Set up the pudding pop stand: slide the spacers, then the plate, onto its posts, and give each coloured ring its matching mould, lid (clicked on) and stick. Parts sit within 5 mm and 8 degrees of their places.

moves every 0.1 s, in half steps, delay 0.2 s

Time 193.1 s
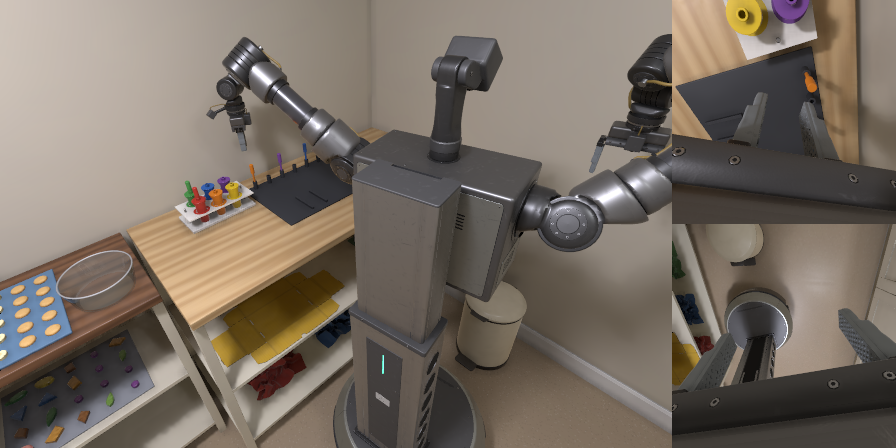C536 R671622451500600500578500437110e675546388 L405634561500600499479500598036e437551505

L577526591
L579526589
L577524589
L577526589
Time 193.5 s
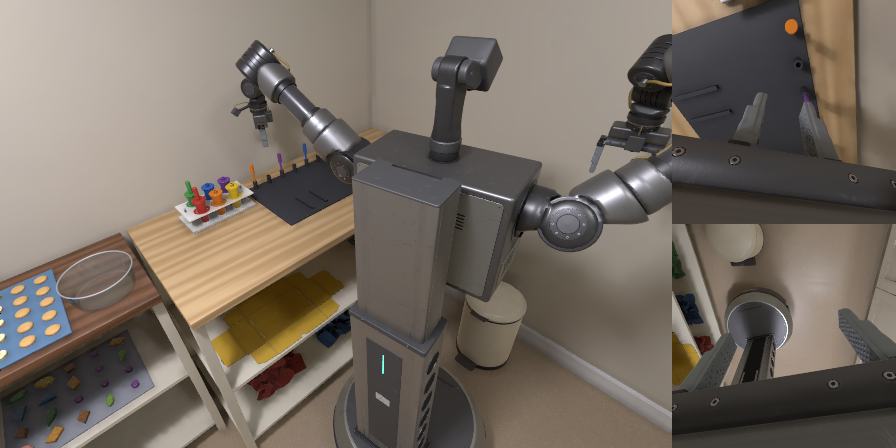C536 R671622451500600500578500437110e675546388 L423640581500600499479501598036e442555519

L577526589
L577528589
L577530589
L575532587
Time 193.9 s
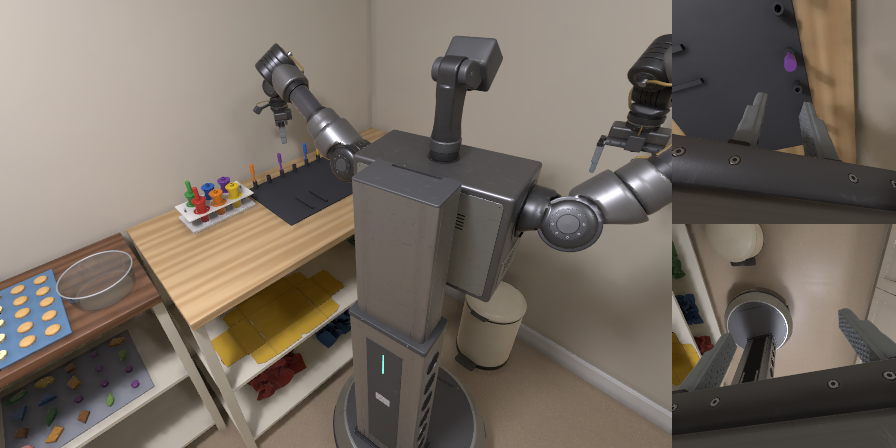C536 R671622451500600500578500437110e675546388 L438645598500600499479501598036e451561534

L564532576
L545530552
L525524530
L509510511
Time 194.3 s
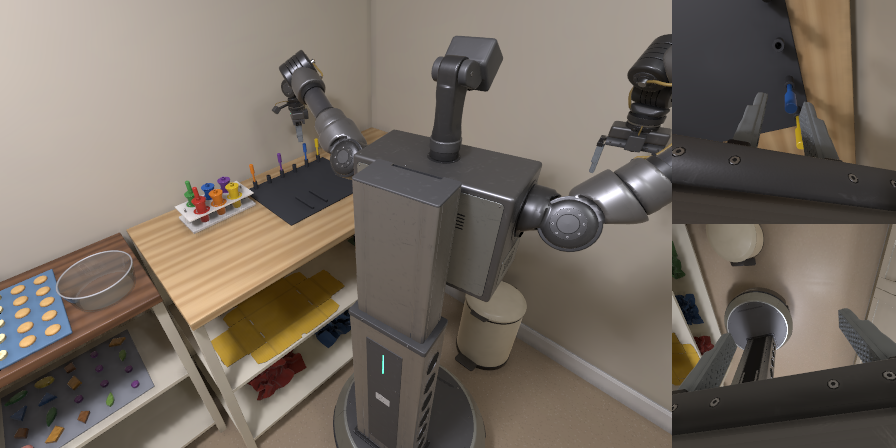C536 R671622451500600500578500437110e675546388 L451651613500600499479501598036e466569548

hold
hold
hold
L500500500
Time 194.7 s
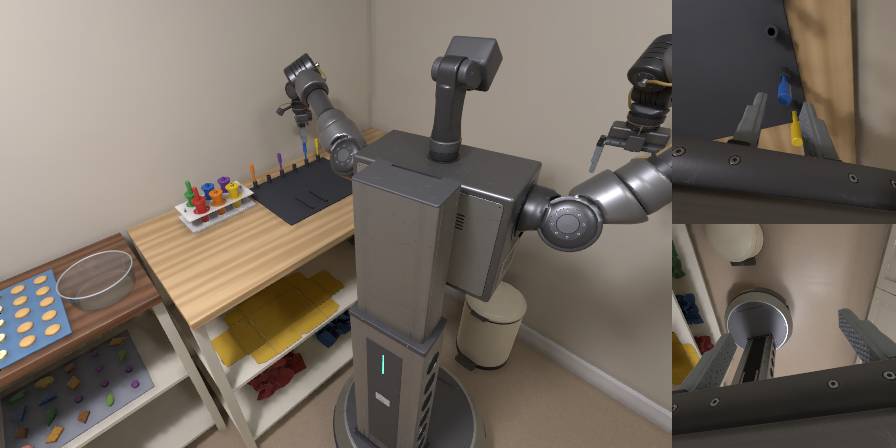C536 R671622451500600500578500437110e675546389 L454654616500600500479500598036e469572551

hold
L500508500
L500520500
L498532500
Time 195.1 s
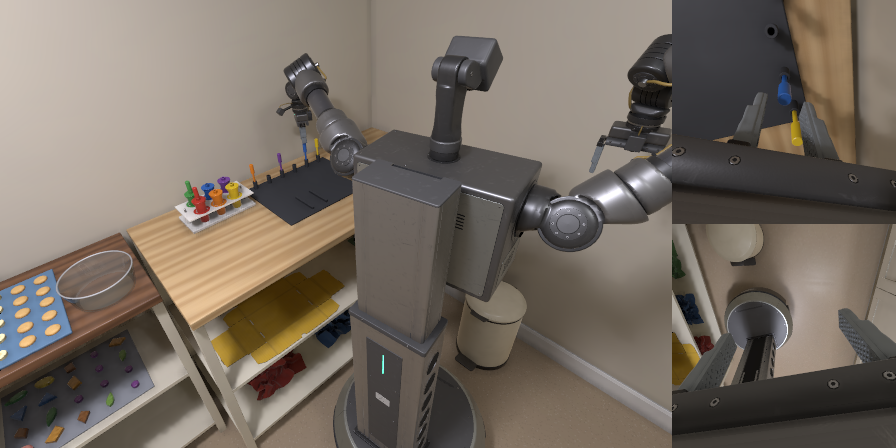C536 R671622451500600500578500437110e675546388 L454654616500600500479500598036e468572551

L498540500
L498538500
L500528500
L500516500
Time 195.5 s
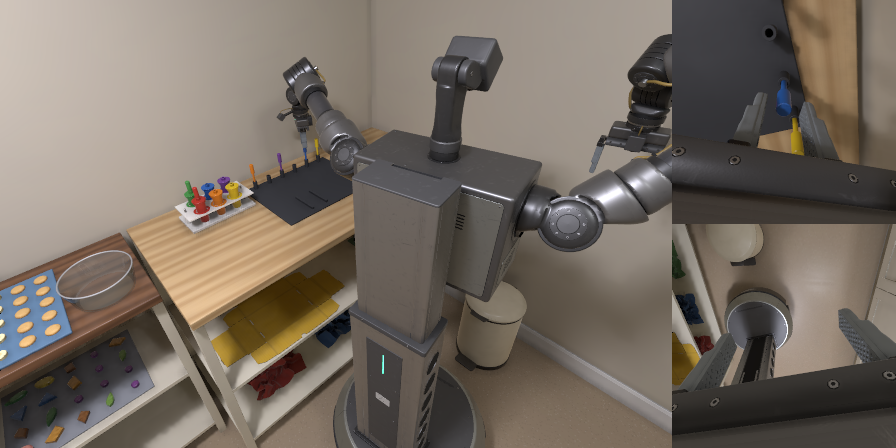C536 R671622451500600500578500437110e675546388 L454660616500600500479500598036e467574552

hold
hold
hold
L500500500500500500475
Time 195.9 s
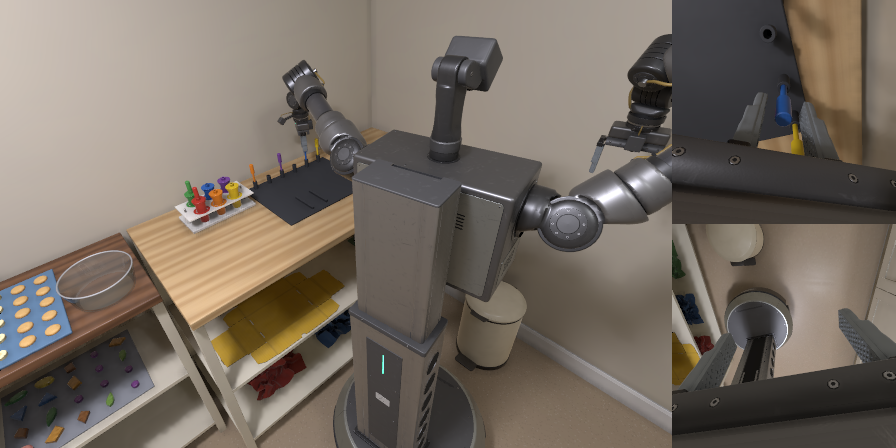C536 R671622451500600500578500437110e675546388 L454664617500600500479500598036e467577553

hold
hold
hold
L500500500500500500494
hold
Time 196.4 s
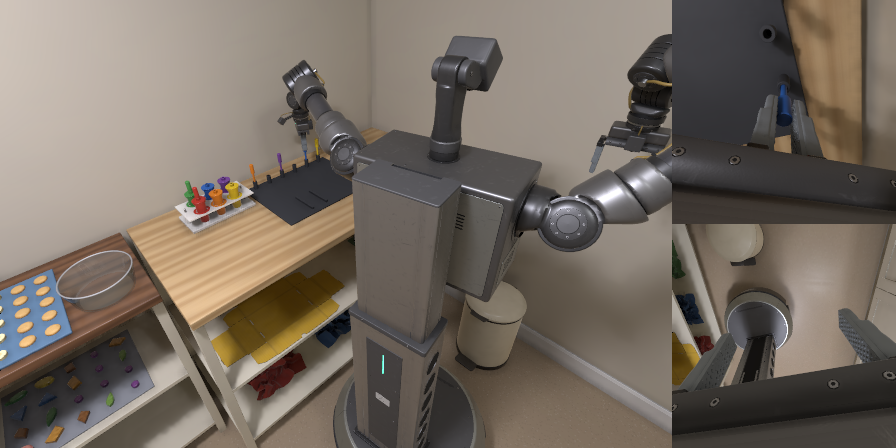C536 R671622451500600500578500437110e675546388 L454664617500600500479500598015e467577553

L500488500
L502470500
L502442500
L500412498
L491394491
L476398476
